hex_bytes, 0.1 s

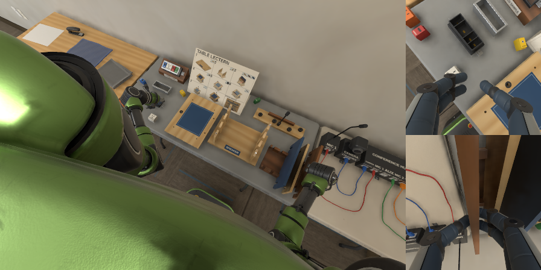R 558 878 195, 18 90 41, -87 -5 50, 5, tips 0 -11 144, 12 11 147, -12 12 146. L -278 861 586, -6 93 35, 95 -5 29, 21, tips 0 20 145, 12 -18 147, -12 -18 147. Base. Camera 1765, 0 91 41, 100 0 0

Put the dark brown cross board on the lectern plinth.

77B8106EE800800800FFF800800800800800800800800800800800800800800800D53800800800800800800800800800800800800
